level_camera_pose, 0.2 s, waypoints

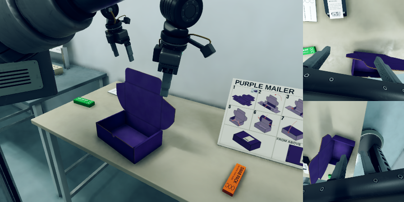R 44 219 515, -10 98 15, -20 13 -97, 34. L -124 236 920, 23 96 17, 66 -2 -75, 110. Base. Camera 567, 1 45 89, 100 -2 0
R511555379490598515480513403034 L469559480523596517566498425110 B500500500

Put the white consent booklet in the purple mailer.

L465559496520597515568498426110
